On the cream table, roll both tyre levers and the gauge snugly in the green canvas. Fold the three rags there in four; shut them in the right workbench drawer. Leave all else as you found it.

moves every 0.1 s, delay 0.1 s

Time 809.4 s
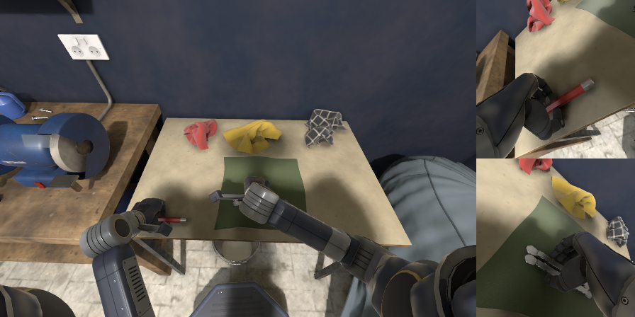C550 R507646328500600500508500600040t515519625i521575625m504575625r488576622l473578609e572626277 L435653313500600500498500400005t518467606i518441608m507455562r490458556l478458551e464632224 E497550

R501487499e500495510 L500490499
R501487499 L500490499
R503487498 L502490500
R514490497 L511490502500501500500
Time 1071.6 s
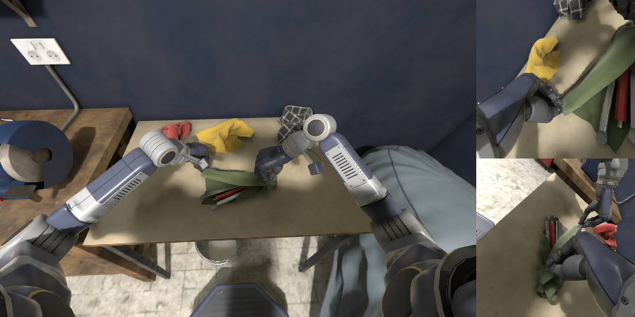C550 R520631340500600500400500499000t513542625i524545624m504552626r488547622l472549609e588611288 L466636354500600500458500409000t515458624i521445627m504455624r488453622l473451609e396604282 E497550

R502491520 L500495514
R501493522 L500495515
R501494522e497484517 L500495515
R501493522 L500496515
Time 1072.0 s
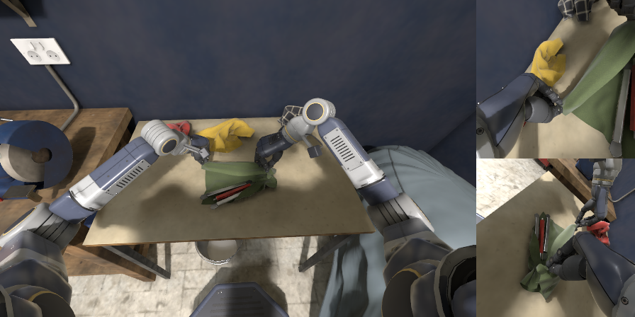C550 R521628351500600500400500498000t513542625i524545624m504552626r488547622l472549609e587605295 L466634362500600500458500409000t515458624i521445627m504455624r488453622l473451609e397601287 E497550

R501494522 L500497515
R501500521 L501500515
R501507522 L500504515
R501509523 L500506516
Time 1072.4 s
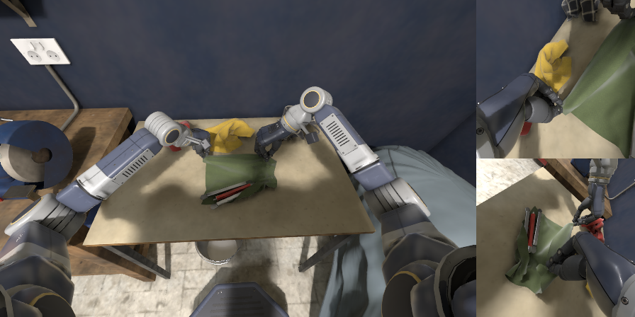C550 R522629361500600500400500499000t513542625i524545624m504552626r488547622l472549609e583600301 L466635369500600500458500409000t515458624i521445627m504455624r488453622l473451609e400599290 E497550

R501509522 L500506516
R501509522 L501506516
R501510521 L501506515
R501512517 L500508513e506496507
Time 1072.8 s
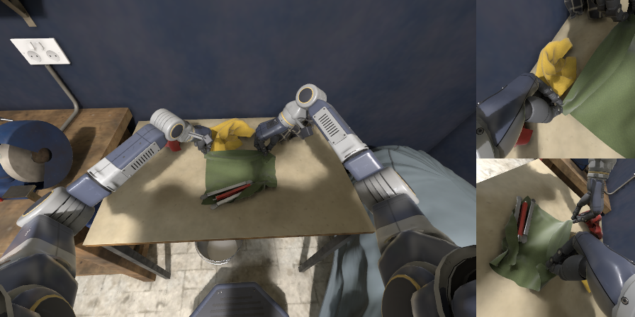C550 R522633370500600500400500499000t513542625i524545624m504552626r488547622l472549609e578597306 L466637376500600500458500409000t515458624i521445627m504455624r488453622l473451609e403598294 E497550

R500515512 L500510510
R500516510 L500510508
R500516510 L501511507
R500516510 L500511508
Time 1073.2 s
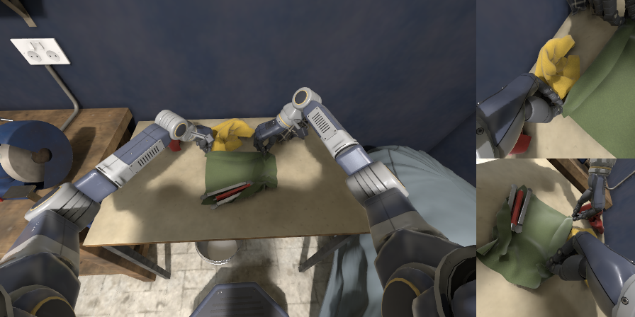C550 R522641376500600500400500499000t513542625i524545624m504552626r488547622l472549609e574596308 L467643381500600500458500409000t515458624i521445627m504455624r488453622l473451609e406598296 E497550

R500516510 L500511509
R501515510 L500510508
R500514510 L500509507
R500508505 L500506504
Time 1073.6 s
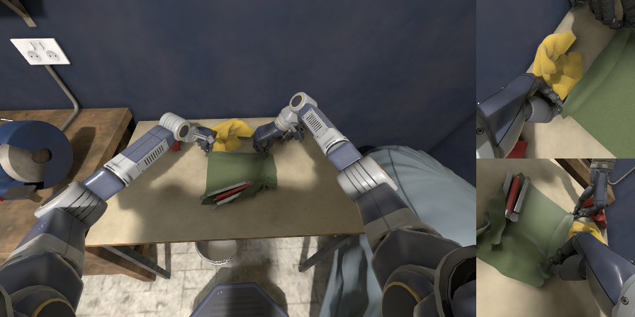C550 R523647381500600500400500499000t513542625i524545624m504551626r488547622l472549609e568594311 L467647384500600500458500409000t515457624i521445627m504455624r488453622l473451609e409599297 E497550

R500502500
hold
hold
hold
Rt504520492i496494497m501494496r499502500l500501500 Lt502482492i499514495m500501499r500499500l499499500
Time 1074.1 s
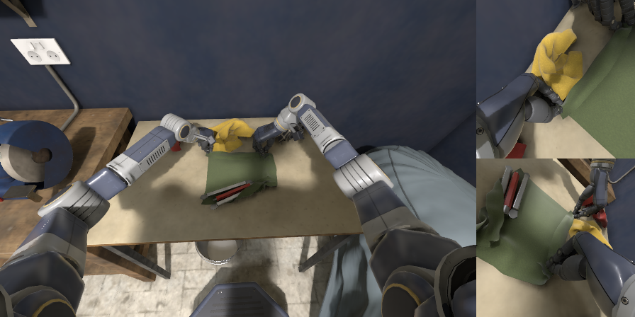C550 R523648381500600500400500499000t513542625i524545624m504552626r488547622l472549609e568594311 L467648385500600500458500409000t515457624i521445627m504455624r488453622l473451609e409599297 E497550

Rt503506497i497503500m500502498r499508500l499507501 Lt501495497i500504498m499491501r499492500l499495500
Rt502490500i498515502m500511499r500517500l499517500 Lt500511500i500490500m499480503r500483500l498481501
R500500499t503484500i499516501m500515500l500520500 Lt500517501i500489499m500483502r500485500l500484500
Rt506482500i499521500m500514500r501508499l501514499 Lt500519501i500487499m501487500r501492499l501490500
Rt502489500i499513499m500507500r500507500 Lt500510500i500493499m501494499r500493500l501494499
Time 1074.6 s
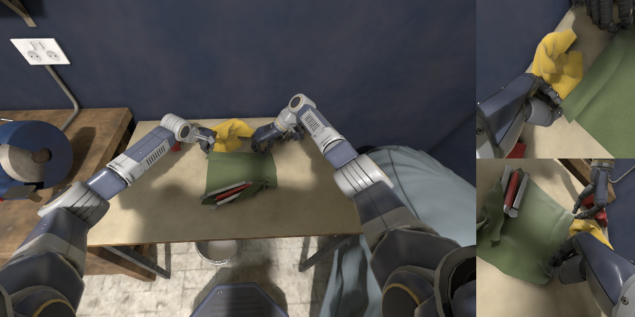C550 R523648381500600500400500499014t514532624i521559625m504564626r488563622l471567610e568594311 L467648385500600500458500409017t515469624i521437626m503438626r487437622l471435610e409599297 E497550

Rt500497500i500506500 Lt500503500i500498500
Rm500499500 L500499499t500499500m500498500
Rr500501500 Lr500499500
hold
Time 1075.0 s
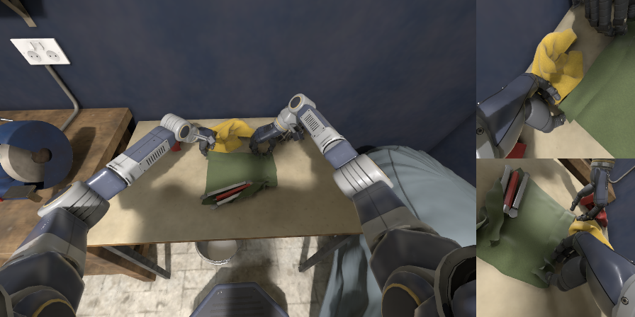C550 R523648381500600500400500499026t515526624i521568625m504567625r487568622l472570609e568594311 L467648385500600500458500409026t515474624i521433626m504433625r487432622l472430609e409599297 E497550

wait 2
R500496499 L500496499
R500490500 L500490499
R501486500 L499486500
R501485500 L498485500
